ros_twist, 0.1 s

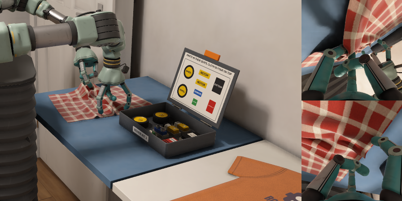R 497 85 804, 0 -1 -100, 19 -98 1, 77, tips 0 28 103, 48 28 147, -48 28 147. L 457 248 825, 8 -68 -73, 99 -3 14, 12, tips 0 -27 100, 8 -1 145, -6 -3 144. Base. Camera 94 -1545 1494, 30 88 -37, 95 -30 6

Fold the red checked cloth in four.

right_twist: {linear: {x: -0.001, y: 0.002, z: -0.024}, angular: {x: 0.00, y: 0.00, z: 0.00}}
right_gripper: {position: 0.077}
right_thumb: {thumb_x: 0.000, thumb_y: 0.000, thumb_z: 0.000}
right_index: {index_x: 0.000, index_y: 0.000, index_z: 0.000}
right_middle: {middle_x: 0.000, middle_y: 0.000, middle_z: 0.000}
left_twist: {linear: {x: 0.000, y: 0.000, z: 0.000}, angular: {x: 0.00, y: 0.00, z: 0.00}}
left_gripper: {position: 0.000}
left_thumb: {thumb_x: 0.000, thumb_y: 0.000, thumb_z: 0.000}
left_index: {index_x: 0.000, index_y: 0.000, index_z: 0.000}
left_middle: {middle_x: 0.000, middle_y: 0.000, middle_z: 0.000}
cmd_vel: {linear: {x: 0.000, y: 0.000}, angular: {z: 0.00}}
